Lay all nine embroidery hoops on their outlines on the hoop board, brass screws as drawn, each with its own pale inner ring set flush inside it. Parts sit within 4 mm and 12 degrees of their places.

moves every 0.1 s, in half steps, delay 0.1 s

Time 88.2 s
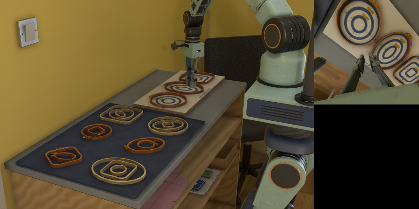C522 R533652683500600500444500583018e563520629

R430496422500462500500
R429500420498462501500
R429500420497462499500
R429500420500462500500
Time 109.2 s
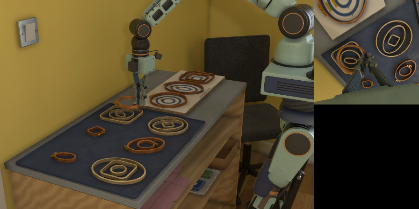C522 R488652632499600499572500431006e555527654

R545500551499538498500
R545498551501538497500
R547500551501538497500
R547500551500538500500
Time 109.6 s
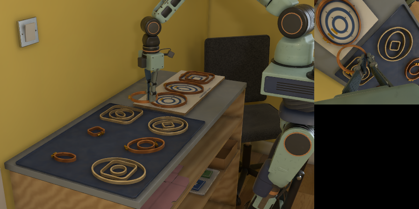C522 R498652643500600500549500413006e561522657

R547500551500538500500
R545500551500538500500
R542504548500536500500
R540510543499532498500
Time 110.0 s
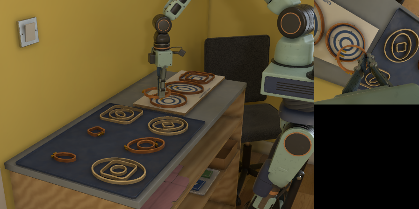C522 R508652654499600499523500403006e567517660

R533518535501528497500e512500515
R525526527502522499500e503506514
R515528516502512499500e497510508
R507522508500504500500e493510503
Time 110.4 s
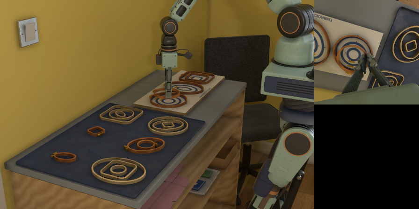C522 R513657660500600500507500400006e568518663

R503512501
R500504500
hold
R500500500
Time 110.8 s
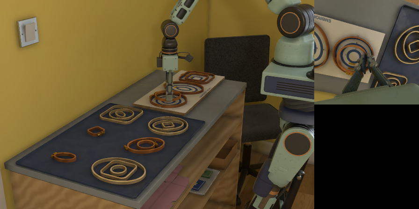C522 R514659661500600500507500400006e568519663

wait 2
R502506499501502502500
R504512499
R504516500
R501516502
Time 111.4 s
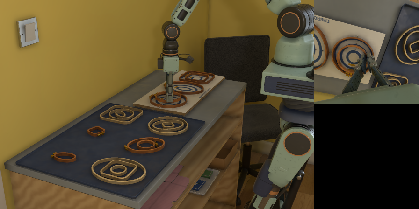C522 R514661660499600500506500400006e567520663

R498516501
R499512498
R502508499
R502502499502500499510
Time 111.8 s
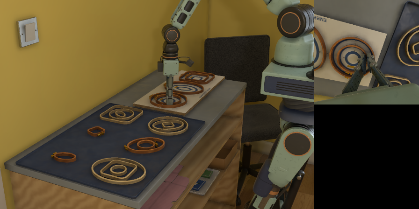C522 R514663660499600500506500400006e565521663

R500500500500500500506
R500500500
hold
hold
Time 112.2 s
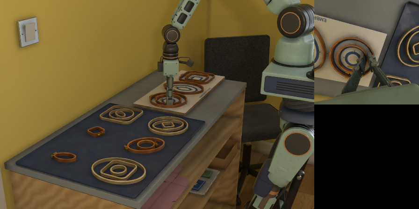C522 R514663660499600500506500400012e565521663

hold
R500488500
R499472496
R492456479500502500500
R484450457500506500503
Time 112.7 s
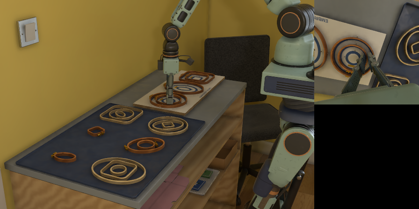C522 R514659660499600500506500400012e567518661

R476460426500512500500
R469476407500514500500
R465490398500516500500
R465496398499516498500e464504445
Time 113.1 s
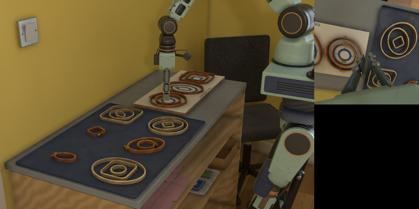C522 R508652643499600500497500400015e563513649

R465498396499516498500e464508445
R465500396498516501500e465510443
R464500394498516501500e466510440
R465500396500516500500e468514439
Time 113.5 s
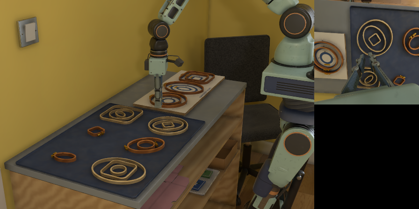C522 R501652620500600500485500401015e555515636

R465500398500516500500
R465500398498516501500
R465500398498516501500
R465500398498516501500
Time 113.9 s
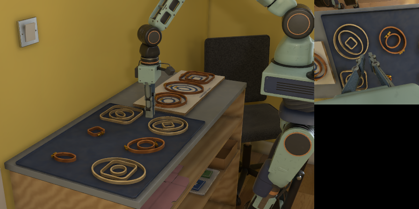C522 R493651598500600500472500404015e549519623

R465502396499516503500
R465504398499514503500
R468512405500514500500
R473520418500514500500
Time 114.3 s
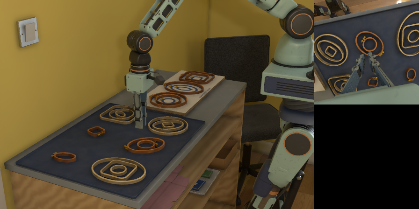C522 R486652576500600500462500408015e543527608

R478530438499510503500
R486536458499506503500
R492532479
R496524491
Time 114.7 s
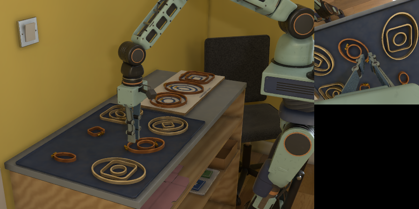C522 R482659564500600500455500411015e540535600

R499512498
hold
hold
hold
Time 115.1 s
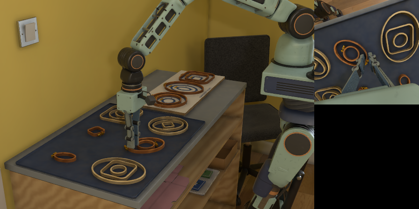C522 R482661563500600500455500410015e540536600

hold
R502508499e497506508
R504516500500502500500
R503520501
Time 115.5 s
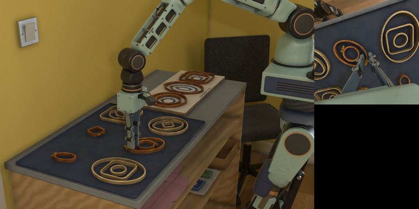C522 R482663563500600500455499411015e539537601

R502518499
R500514500
R500510500
hold
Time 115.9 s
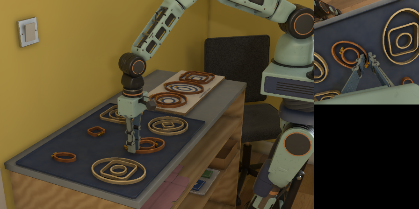C522 R483666563500600500455500411015e539539601

hold
R500500500500500500485
hold
hold
hold
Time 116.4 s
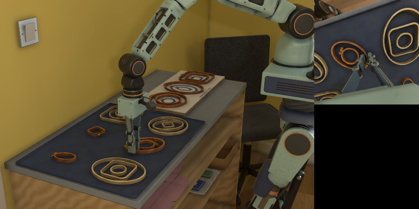C522 R483666563500600500455500411006e538539600

hold
hold
R500486500
R499468503
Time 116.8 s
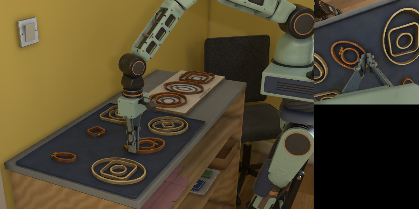C522 R483665563500600500455499411006e539538601

R504448516500502500500
R509440535499506498500
R517448566499510498500
R521466595499514498500
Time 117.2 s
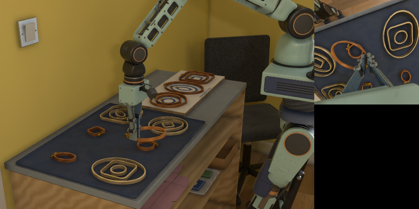C522 R484654571499600499451499413006e543528606

R525484606499516498500
R525492610499516498500
R526498608502516499500
R526500608502516499500e520478557
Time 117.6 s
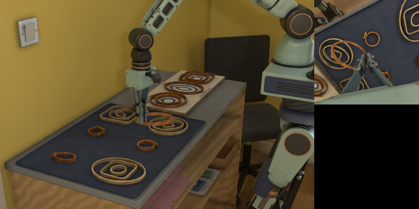C522 R490652594499600499441499419006e548520619

R526500608502516499500
R526500608499516498500
R526500608501518497500
R525500610502518499500
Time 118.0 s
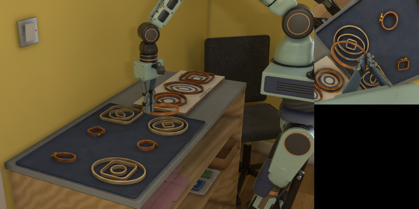C522 R495652618500600499431499427006e553516631

R524500608500516500500
R526500608500516500500
R526500608502516499500
R526500608502516499500e526500556
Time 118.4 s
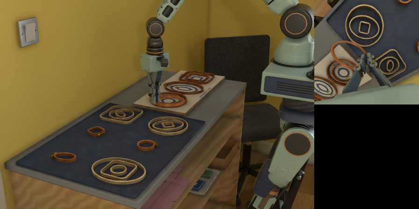C522 R501652641500600500423499436006e558515642

R526500608502516499500e527504558
R526500608500516500500e526506552
R526500608500516500500
R526500608500518500500
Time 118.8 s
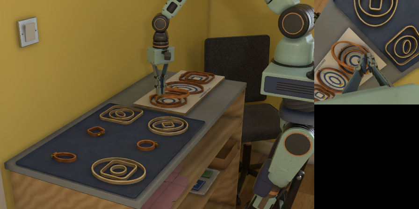C522 R506652664500600499416499446006e564516654

R524500608502518499500
R526500608502516499500
R526500608502516499500
R526500608500516500500
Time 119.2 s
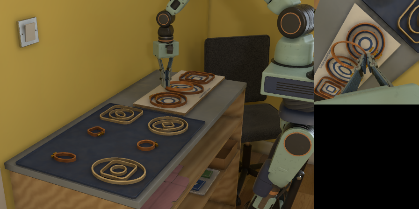C522 R511651688500600500409500458006e568519664

R525506600500516500500
R522512592503514501500e518532547
R517520573503510501500e512532538
R512526553501508502500
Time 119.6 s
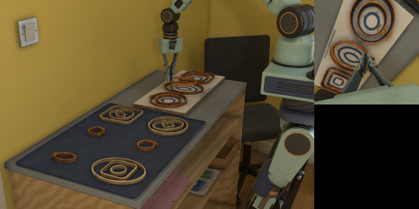C522 R516654708500600500406500467006e572526673

R507526529
R503522514502502499500
R501512504
hold
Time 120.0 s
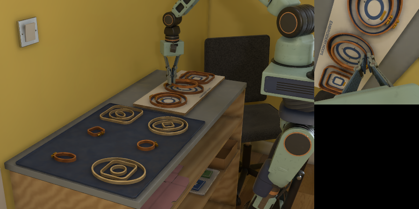C522 R517659712500600500405500469006e572530676

R500500500
hold
hold
R502504499
R502510499500498500500
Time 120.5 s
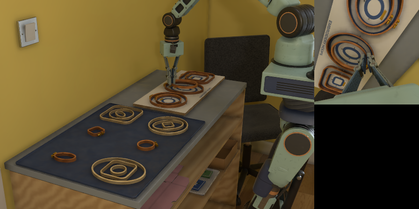C522 R517659712500600500405500469006e572530676

R502516499
R500516500
R500514500
R500512500
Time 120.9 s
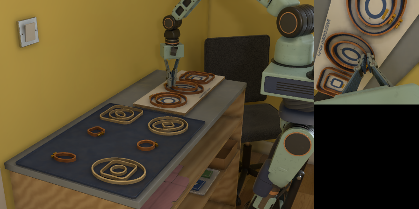C522 R517662712500600500405500468006e571532676

R500508500
R500502500500500500510
R500500500500500500507
hold
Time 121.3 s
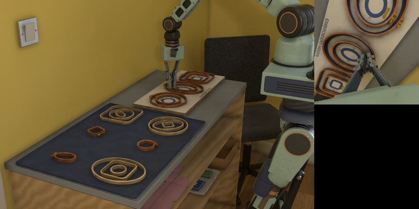C522 R517663712500600500405500468013e571533677

hold
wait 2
R502490499
R502476499
R500460500
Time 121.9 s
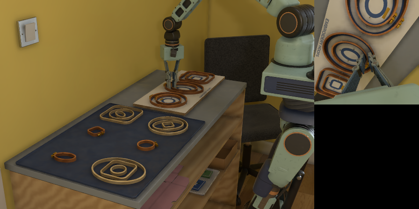C522 R517662712500600500405500468013e571531676

R500450500
R498456501
R500470500500500500500
R500486500
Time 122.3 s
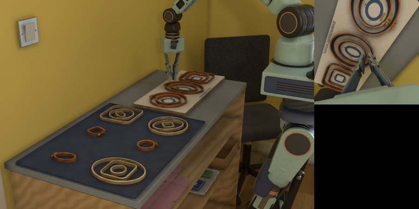C522 R517653712500600500405500468013e573526674

hold
hold
hold
hold
B500504500
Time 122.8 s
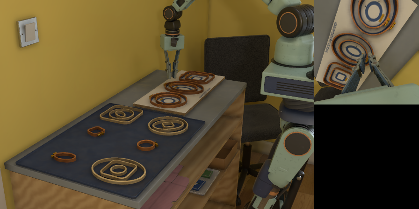C522 R517652712500600500405500468013e574525674

B500510500
B500516500
B500520500
B500524500
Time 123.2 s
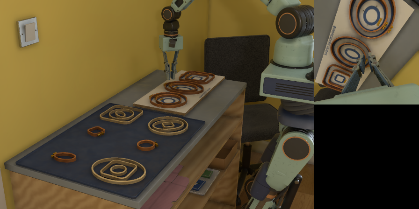C522 R515652706500600500405500468013e571525668

B500528500
B500532500
B500534500
B499536500
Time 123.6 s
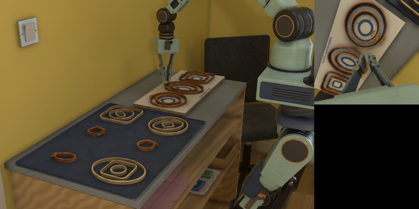C522 R509652695500600500405500468013e565525657

B499537500
B500537500
B500536500
B500535500
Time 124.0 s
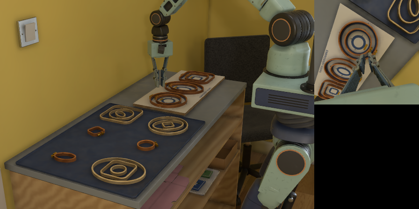C522 R502652680500600500405500468013e558525642

B500534500
B500531500
B500527500
B500523500
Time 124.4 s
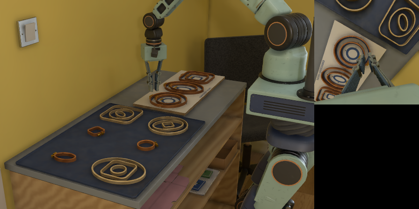C522 R496652668500600501405500468013e552525630

B500519501
B500515501
B500509500
B500504499
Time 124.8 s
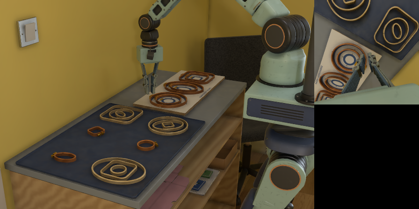C522 R493652662500600501405500468013e549525624

hold
hold
hold
hold
R493500488500498500500
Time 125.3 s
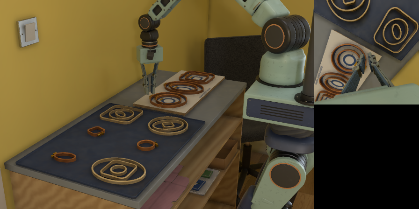C522 R493652662500600500405500468013e549525624

R486500473500496500500
R471500451500492500500
R460500434500488500503
R451500416500486500500
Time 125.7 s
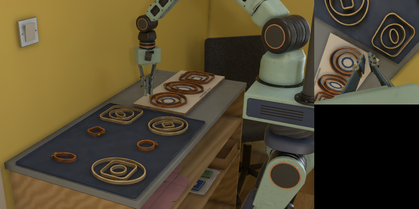C522 R488652654499600500407500464013e546524620

R447500407500484500500
R445500406500482500500
R445500406500484500500
R445500406498484501500
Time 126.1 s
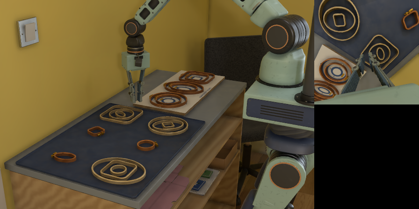C522 R477652634500600501412500453016e538523610

R444500404498484501500e469508465
R445500406500484500500e469510465
R445500406500484500500e465512460
R444500404498484501500
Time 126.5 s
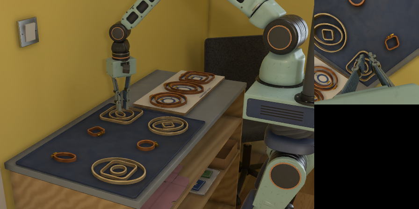C522 R465652614500600500418500443016e530525601

R445500406498484501500
R445500406500482500500
R444500404500482500500
R446500403500484500500
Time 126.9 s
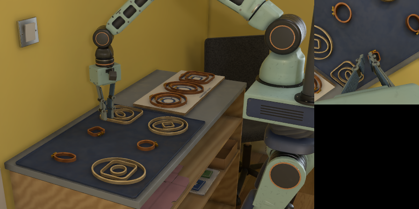C522 R453652593500600500426500433016e523529591

R447500405498484501500
R444502404499484503500
R445504406499484503500
R449510410500484500500
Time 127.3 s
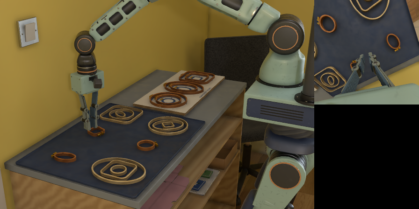C522 R442652572500600499435499424016e515537579

R456520423500486500500
R465532443501490502500
R476536460499494503500
R488532479
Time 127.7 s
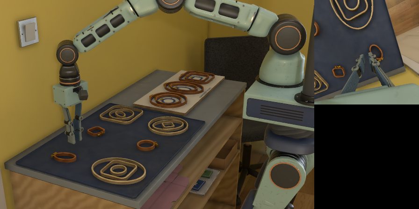C522 R433657557500600500442500419016e510549570

R495524493
R497514499500498500500
hold
R500500500
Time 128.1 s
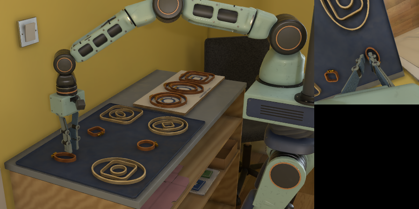C522 R432661555500600499443499418016e509552570

hold
hold
hold
R502508499
R502516499
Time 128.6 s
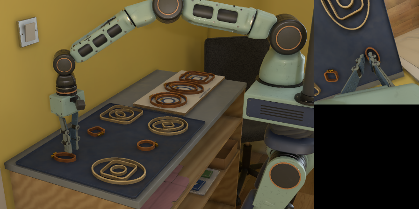C522 R432661555500600499443499418016e509552570

R502520499e498514507
R500518500
R498512501501500502500
R500508500
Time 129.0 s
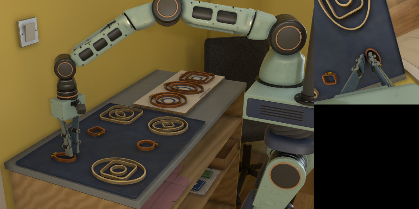C522 R432665555500600499443499418016e509555570

R502506499
hold
hold
R500500500500500500484
